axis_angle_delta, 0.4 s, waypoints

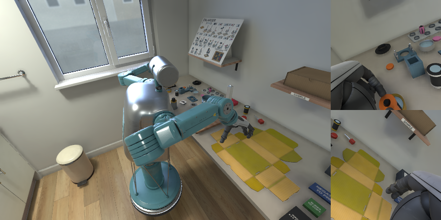R 382 -385 1042, 0 0 -100, 100 0 0, 96, tips 15 -12 123, 21 106 124, 4 106 125. L 283 621 882, 13 -27 -95, -92 -40 -1, 13, tips 17 -28 106, 17 -66 108, 6 -44 63. Base. Camera 20 -790 1541, 15 81 -57, 97 -24 -9

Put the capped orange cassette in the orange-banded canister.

right position: 0.0 0.0 0.0
left position: -5.1 6.1 -1.7; rotation: 0.03 0.10 -0.99 3.7; gripper: 0.0; thumb: 0.0 -0.5 -0.3; index: 0.1 0.7 -0.3; middle: 0.0 0.0 0.0
base: 0.0 0.0 0.0
